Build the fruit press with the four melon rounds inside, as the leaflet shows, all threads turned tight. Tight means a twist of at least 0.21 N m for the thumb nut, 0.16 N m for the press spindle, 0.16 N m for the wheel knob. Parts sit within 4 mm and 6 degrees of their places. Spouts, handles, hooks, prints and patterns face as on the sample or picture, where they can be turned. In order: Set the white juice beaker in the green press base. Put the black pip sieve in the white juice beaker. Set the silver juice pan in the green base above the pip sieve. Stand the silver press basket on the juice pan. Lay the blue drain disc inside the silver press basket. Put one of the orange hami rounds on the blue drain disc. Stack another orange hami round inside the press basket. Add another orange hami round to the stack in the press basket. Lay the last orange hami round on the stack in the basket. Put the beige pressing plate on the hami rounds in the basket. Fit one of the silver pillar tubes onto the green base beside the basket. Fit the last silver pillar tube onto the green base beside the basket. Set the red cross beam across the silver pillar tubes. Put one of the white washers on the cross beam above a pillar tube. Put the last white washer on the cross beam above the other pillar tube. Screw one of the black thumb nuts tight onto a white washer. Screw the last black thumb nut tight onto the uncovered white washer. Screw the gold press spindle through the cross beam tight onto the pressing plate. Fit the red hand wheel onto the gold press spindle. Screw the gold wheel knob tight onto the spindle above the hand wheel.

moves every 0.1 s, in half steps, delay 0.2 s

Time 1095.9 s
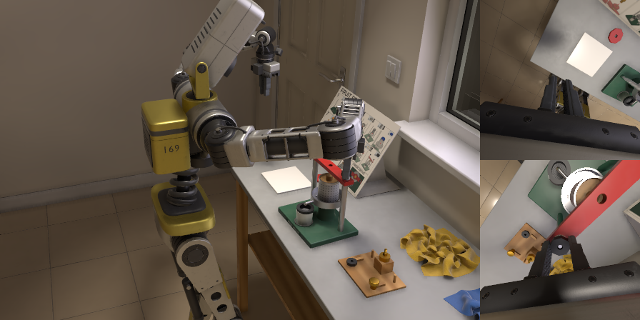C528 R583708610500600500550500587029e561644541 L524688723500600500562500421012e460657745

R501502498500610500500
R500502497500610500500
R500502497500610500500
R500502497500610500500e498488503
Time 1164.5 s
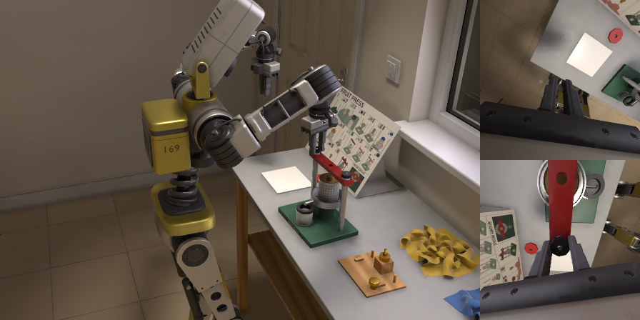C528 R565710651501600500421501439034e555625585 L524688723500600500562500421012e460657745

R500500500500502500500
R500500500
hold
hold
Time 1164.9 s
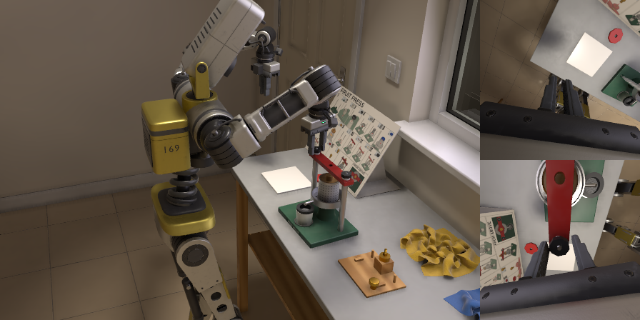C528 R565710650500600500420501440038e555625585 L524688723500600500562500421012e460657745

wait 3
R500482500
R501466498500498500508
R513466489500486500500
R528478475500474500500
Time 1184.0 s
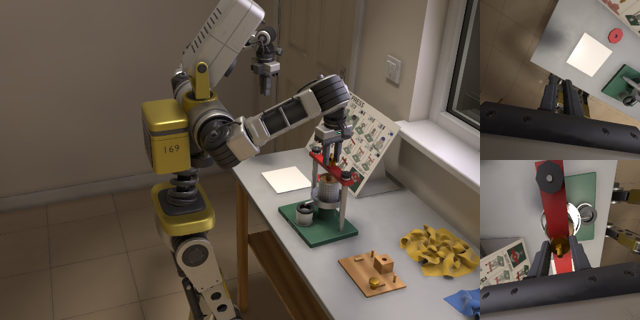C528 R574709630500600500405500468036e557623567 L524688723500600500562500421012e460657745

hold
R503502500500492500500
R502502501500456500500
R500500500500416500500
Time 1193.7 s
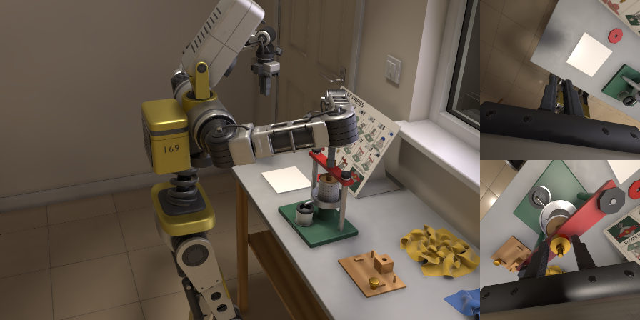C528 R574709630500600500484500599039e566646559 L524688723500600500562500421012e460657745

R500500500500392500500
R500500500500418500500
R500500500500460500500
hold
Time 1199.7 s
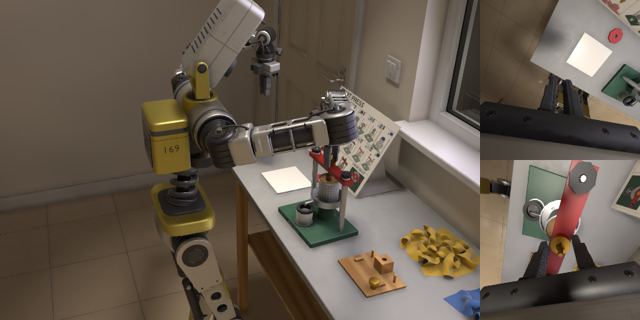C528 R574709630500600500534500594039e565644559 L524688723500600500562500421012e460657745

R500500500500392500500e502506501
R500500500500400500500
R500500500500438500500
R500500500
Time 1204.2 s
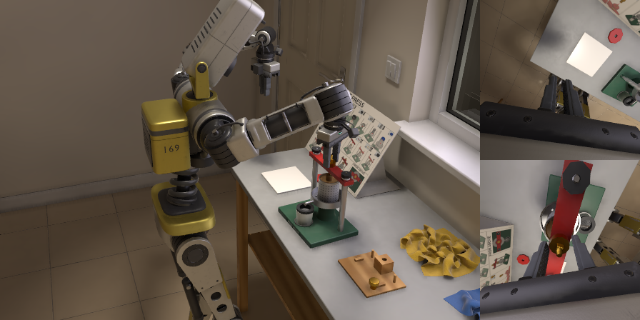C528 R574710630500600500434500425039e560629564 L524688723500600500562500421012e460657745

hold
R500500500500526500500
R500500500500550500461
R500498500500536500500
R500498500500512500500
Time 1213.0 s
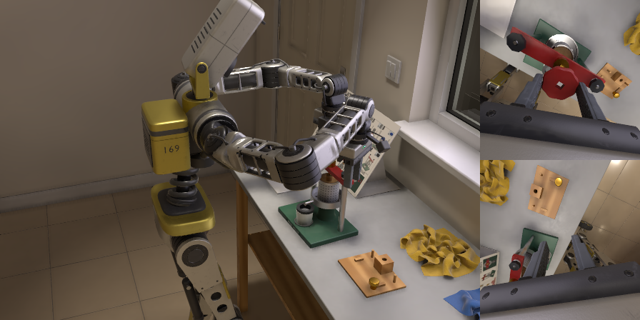C528 R578688564500600500442500419039e535643507 L572697628500600500564500423057e530655685

L513514512
L509514509
L504510505500502500500
hold
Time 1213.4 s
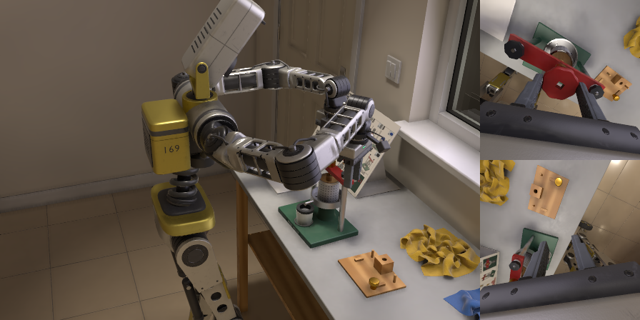C528 R578688564500600500442500419039e535643507 L574700630500600500564500423057e530656686

L500498500
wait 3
L500502500
L498506499
L498510499
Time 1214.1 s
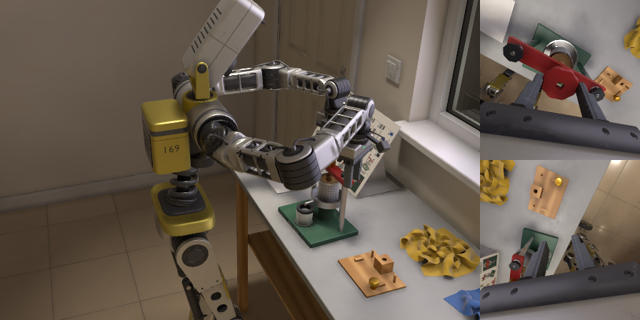C528 R578688564500600500442500419039e535643507 L574701630500600500563500423057e530657686

L500510500
L500510500
L500508500
L500508500
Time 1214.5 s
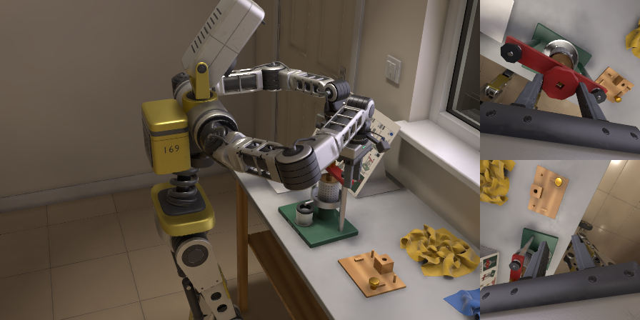C528 R578688564500600500442500419039e535643507 L574703630499600500563500423057e530658686

L500510500
L500510500
L502508501
L502508501
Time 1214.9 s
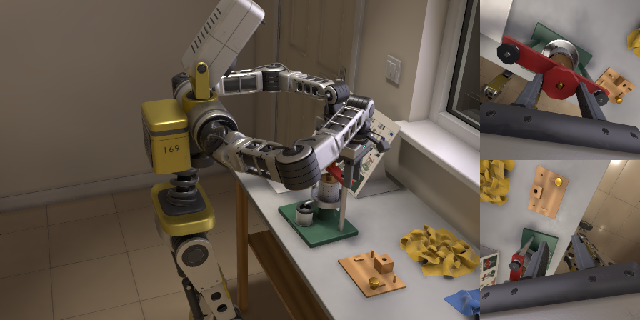C528 R578688564500600500442500419039e535643507 L574705630500600500563500423057e530659686

L500510500
L500508500
hold
hold
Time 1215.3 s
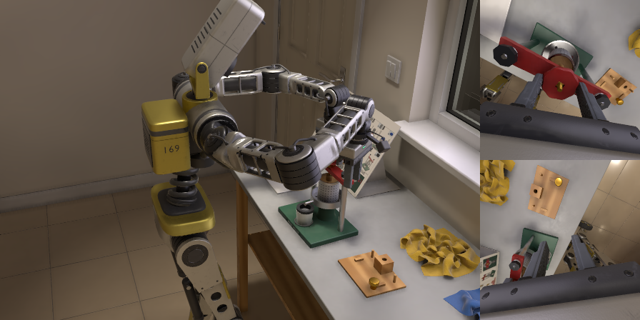C528 R578688564500600500442500419039e535643507 L574707630500600500563500423057e530660686

L500500500500500500511
hold
hold
hold
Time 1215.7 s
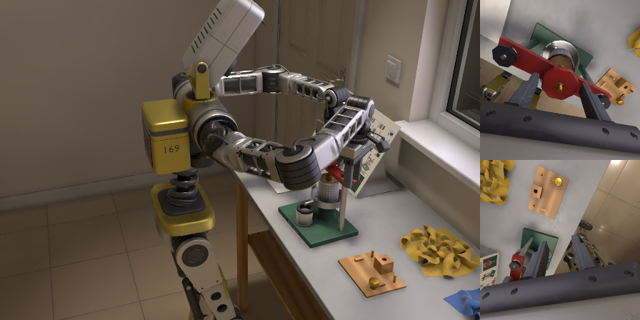C528 R578688564500600500442500419039e535643507 L574707630500600500563500423068e530660686

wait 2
R505504496500486500507 L498480499
R510514490500472500500 L498462499
R518538481500460500500 L498456503
R526564474500450500500 L495460511
R529582469500446500500 L484468533
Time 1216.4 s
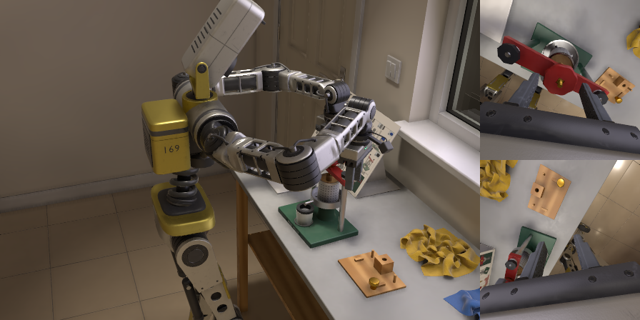C528 R579690563500600500454501411046e535645506 L574702630500600500563500423068e530656686

R529588469500446500500 L472476556
R528588471498448499500 L461482575e470482582
R530588472500448497500 L454484588e458474593
R528588471501448498500 L449486594
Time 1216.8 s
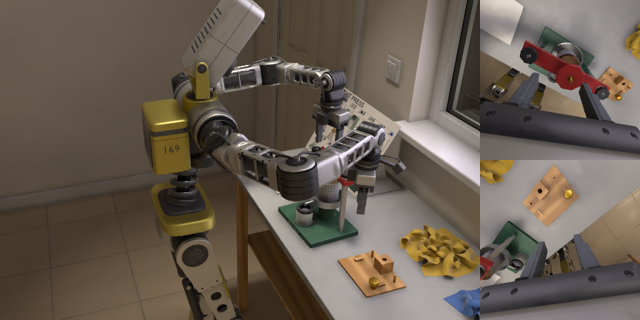C528 R586708556499600500492500400046e535651505 L569695639500600500563500423068e526653698

R528588471500450500500 L449490594
R527590473498450499500e519522511 L451492593
R526590474500450497500e517532510 L449492594e467502543
R522586479501452498500 L449492594e430504573
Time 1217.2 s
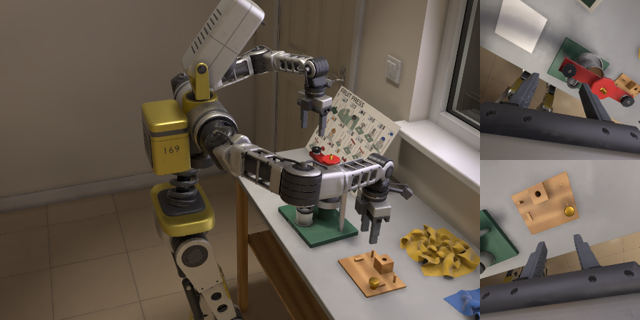C528 R593731549500600500535500406046e538655507 L557692662500600500564499423068e514652718

R518580481500458500500 L449494594
R511558488500468500500 L448494596
R506538495501478498500 L449494594
R503520500501488498500 L451494593
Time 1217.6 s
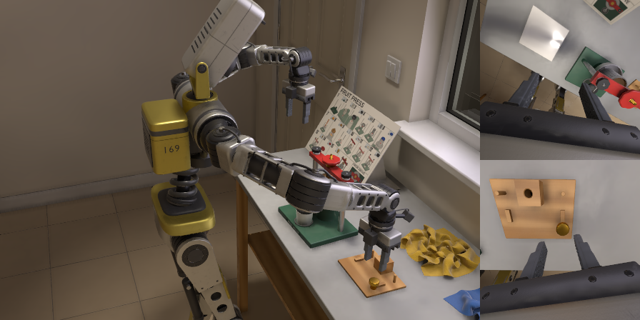C528 R596747546499600500560500420046e543660510 L547691680500600500563500423068e497653733

R500506500 L451494593
L449494594
L451492593
L454494588
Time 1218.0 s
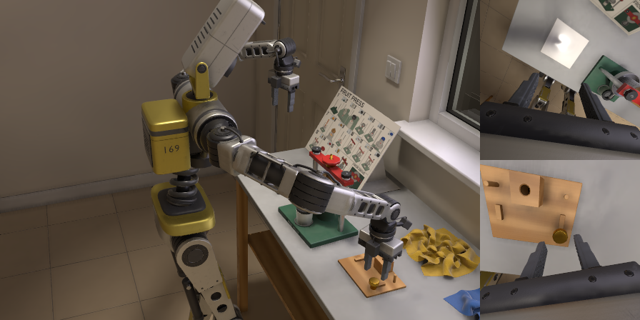C528 R597750545500600501566501425046e543661511 L535689703500600500563500423068e478655742

L459496581
L467496563
L477496542
L490498520
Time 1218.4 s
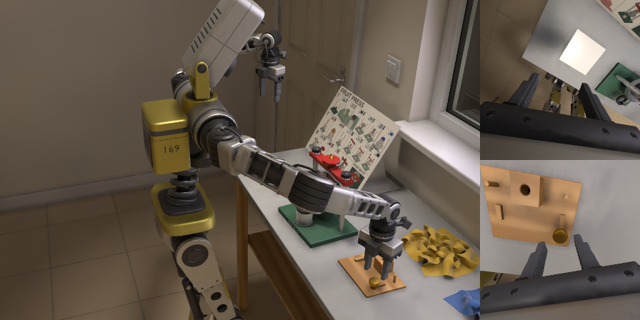C528 R597750545500600501566500425046e543661511 L525688720500600499563500423068e462657745

L498500506
hold
hold
R498518499
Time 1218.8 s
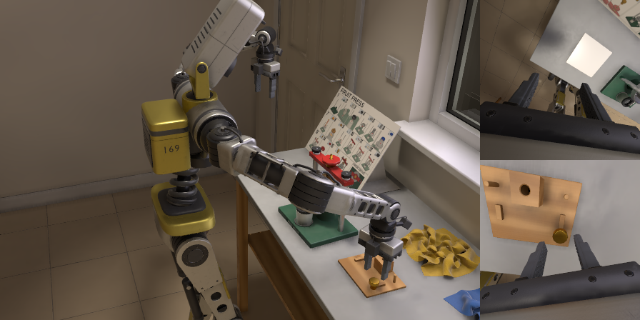C528 R597750545500600501566500425046e543661511 L524688723500600500563500423068e460657745

R498536499
R500542500
R500536500
R500520500
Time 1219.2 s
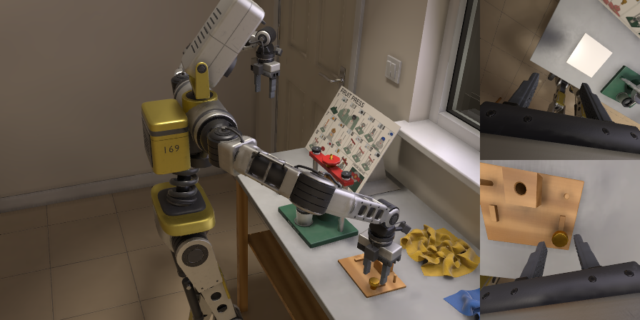C528 R597757545500600501566500425046e545663512 L524688723500600500563500423068e460657745

R500506500
hold
R499500502500498500460
R500500500500498500460
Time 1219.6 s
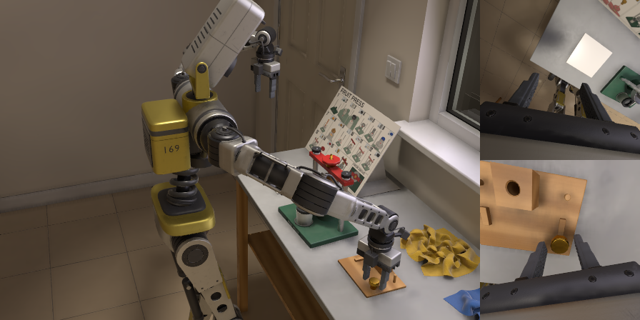C528 R597759545500600501566500425046e546664513 L524688723500600500563500423068e460657745

R500500500500500500471
hold
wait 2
R500480500500496500500
R500456500500486500500
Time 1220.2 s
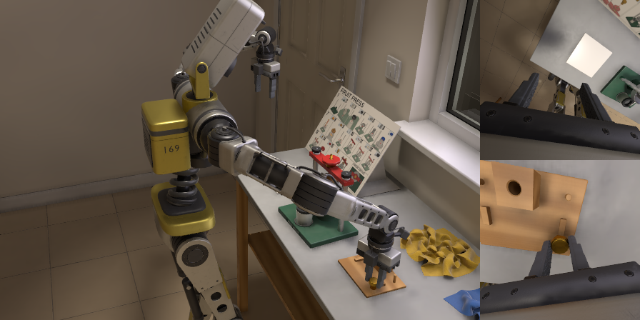C528 R597759545500600501567500425028e546664513 L524688723500600500563500423068e460657745

R499430504500462500500
R499412509500438500500
R496404516500426500500
R491406526500420500500e485476489
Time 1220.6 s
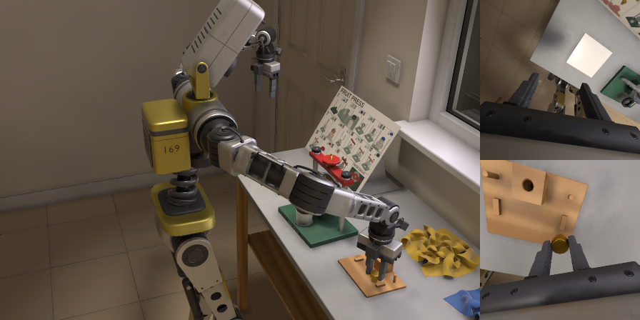C528 R597745546500600501585500447028e542660509 L524688723500600500563500423068e460657745

R491410536500418500500e495476496
R491416543499418502500e504476505
R488424551497416500500e512474514
R487428559498416499500 Le497500500
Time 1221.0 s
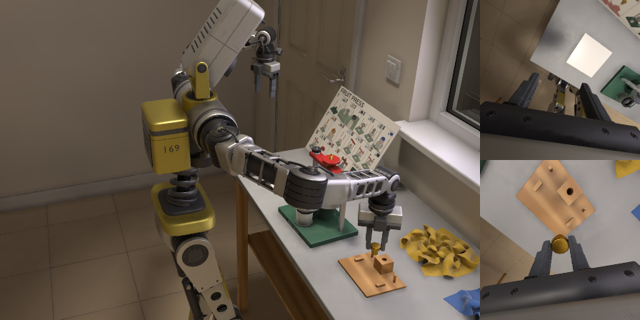C528 R595727552500600501600500498028e540655508 L524688723500600500563500423068e460657745

R484432567500418500500
R481440575502418501500
R480448582500418500500
R481450588500418500500
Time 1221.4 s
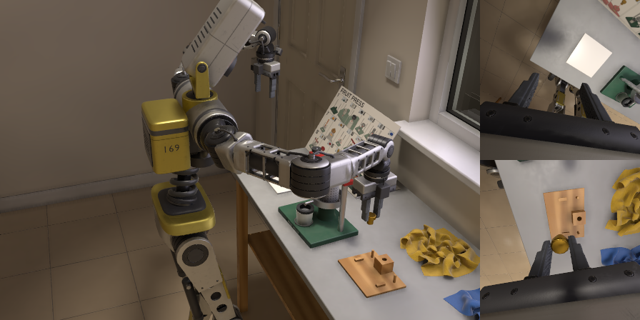C528 R592711566500600500582500558028e544649513 L524688723500600500563500423068e460657745

R479456594499420502500
R478462595500422500500
R477466597500424500500
R476468598500424500500
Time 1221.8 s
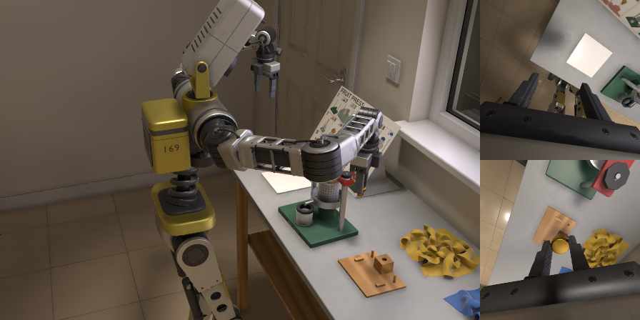C528 R587701585500600500533500594028e553644524 L524688723500600500563500423068e460657745

R478470600500422500500e531476577
R478472600502422501500e527478579
R477476597502420501500e525484582
R478480595500418500500e520490581
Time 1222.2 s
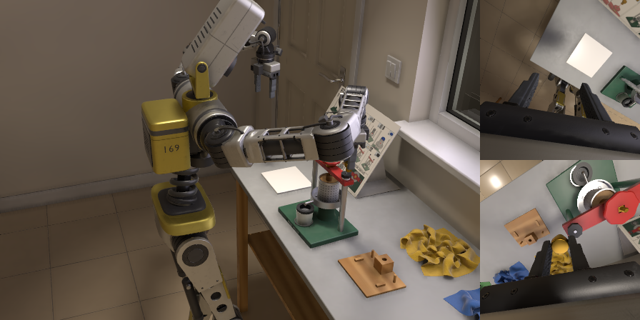C528 R582694607500600499474501597028e560639541 L524688723500600500563500423068e460657745

R480488586500422500500e516496578
R482498573500428500500e511502567
R489508549501444498500
R496514526503464500500
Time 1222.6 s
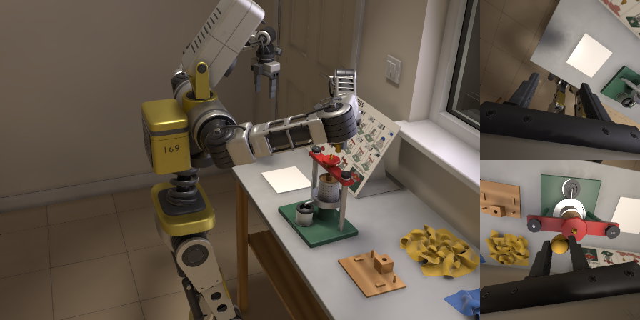C528 R577691627500600499424500565028e563638558 L524688723500600500563500423068e460657745

R499512509502482501500
hold
hold
hold
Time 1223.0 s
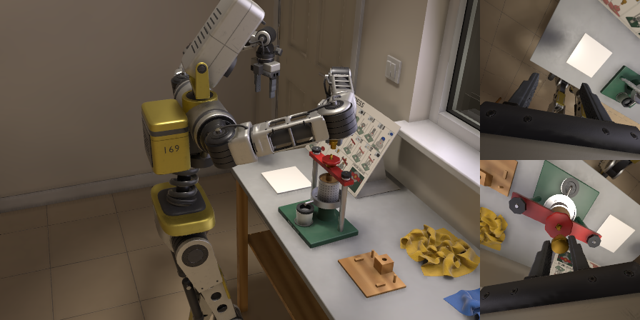C528 R576693632500600500411500545028e564639561 L524688723500600500563500423068e460657745

R496508492
R492514487
R492516487
R494516491
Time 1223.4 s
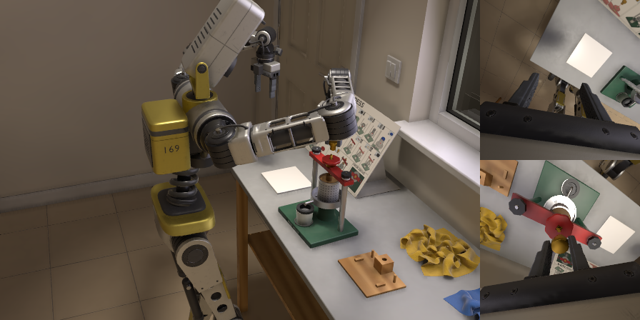C528 R575694631500600500411500545028e564640560 L524688723500600500563500423068e460657745

hold
hold
R500500500
hold
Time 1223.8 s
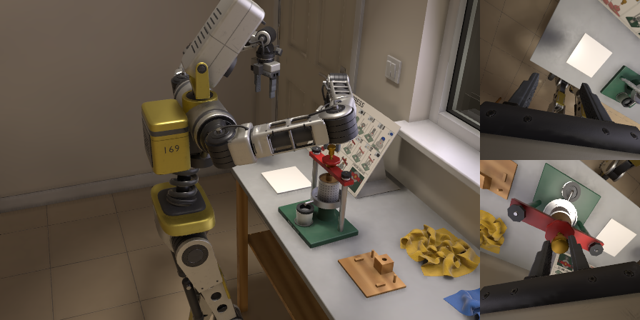C528 R574697630500600500411500545028e564641558 L524688723500600500563500423068e460657745

hold
R500504500
R500508500
R500508500
R500508500
R500508500
R500508500
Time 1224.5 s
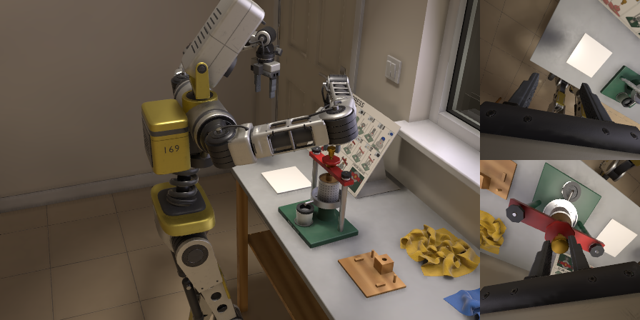C528 R574698630500600500411500545028e565642558 L524688723500600500563500423068e460657745

R500506500
hold
hold
R500502500500544500500
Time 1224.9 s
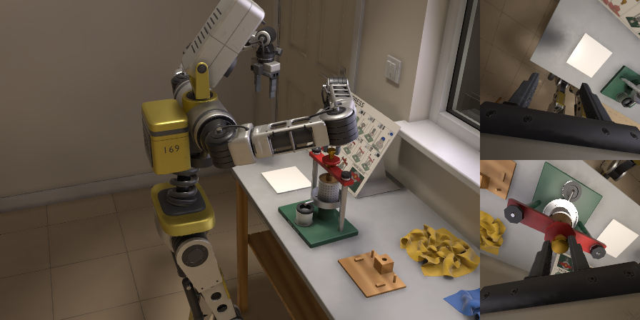C528 R574700630500600500411500545028e565642558 L524688723500600500563500423068e460657745

R500502500500588500500e497488500
R500502500500604500500
R500502500500604500500
R500502500500604500500e496486502
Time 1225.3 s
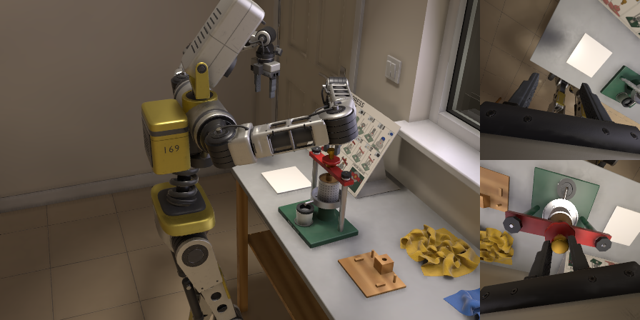C528 R574700630500600500437500578028e564641559 L524688723500600500563500423068e460657745

R500502500500606500500
R500502500500606500500e493480503
R500502500500606500500
R500502500500606500500
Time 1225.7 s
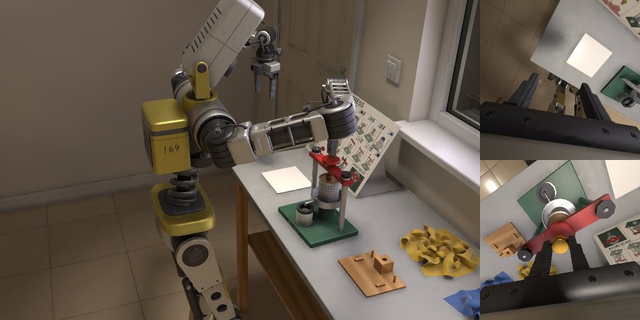C528 R574700630500600500512500599028e563637559 L524688723500600500563500423068e460657745

R498502499500604500500
R498502499500604500500e493482503
R498502499500604500500
R498502499500606500500
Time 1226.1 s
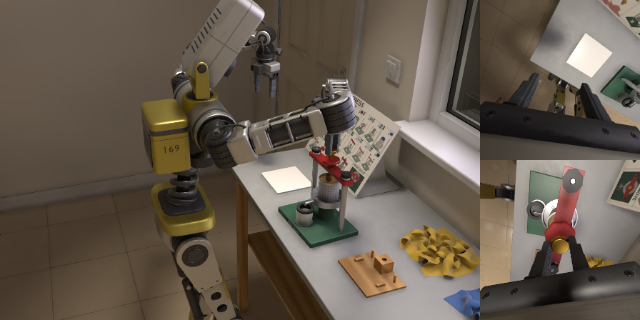C528 R574700630500600500585500553028e562634560 L524688723500600500563500423068e460657745

R498502499500606500500
R498502499500604500500e491478506
R498502499500604500500
R498502499500606500500
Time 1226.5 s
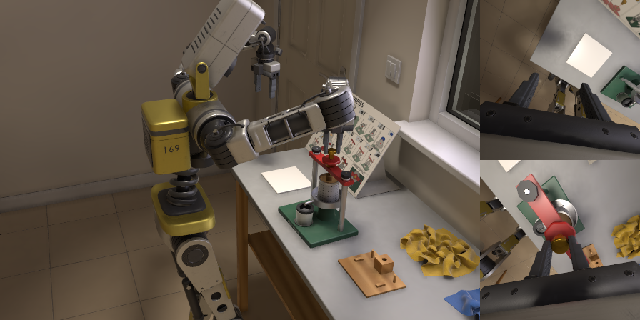C528 R574700630500600500599500486028e560630561 L524688723500600500563500423068e460657745

R498502499500606500500e489476509
R498502499500604500500
R498502499500604500500
R498502499499606502500
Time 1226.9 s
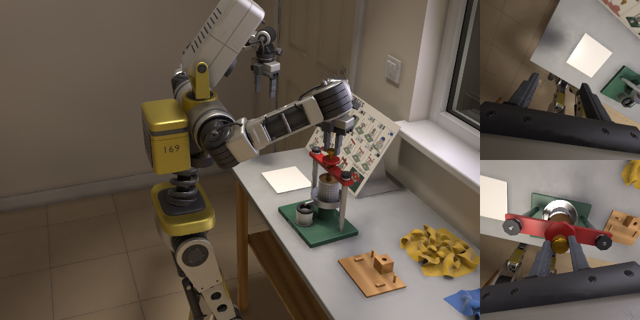C528 R574700630500600500559500419028e558625562 L524688723500600500563500423068e460657745

R498502499499606502500e485474514
R498502499500604500500
R498502499500604500500e493488507
R498502499500604500500e498498503
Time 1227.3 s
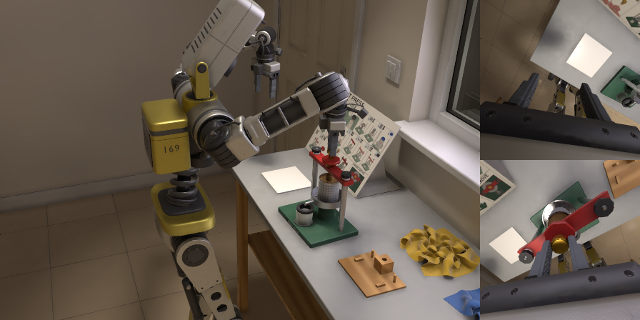C528 R574700630500600500483500401028e555620565 L524688723500600500563500423068e460657745

R498502499500604500500e502502501
R497502500500606500500
R498502499502598501510
R498502499502560501509
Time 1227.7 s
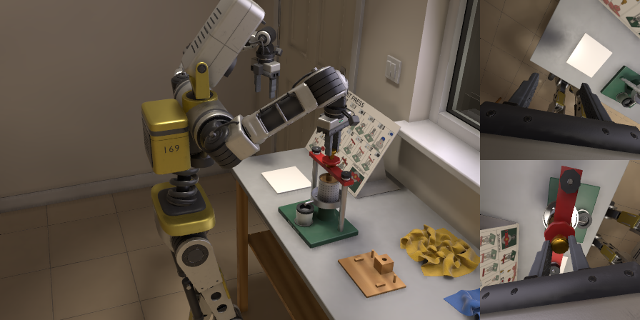C528 R574700630500600500418500443028e554618566 L524688723500600500563500423068e460657745

R500500500500522500500
hold
R502500501500492500500
R500500503500452500500
